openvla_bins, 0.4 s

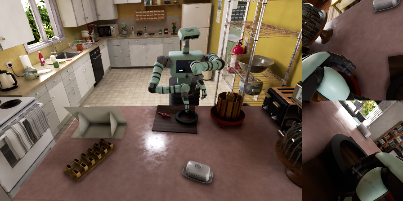R 303 88 1526, 3 96 29, -11 29 -95, 32, tips 12 17 104, 19 61 105, 5 61 105. L 349 -40 1290, -5 76 65, -53 -57 63, 57, tips 13 -6 105, 20 -77 105, 5 -74 105. Base. Camera 879, -5 -87 -50

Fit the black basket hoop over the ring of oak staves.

114 127 131 126 87 105 99 128 128 128 129 128 128 128 129 128 119 193 156 131 125 129 141 129 123 128 128 132 128 128 134 128 128 128 128
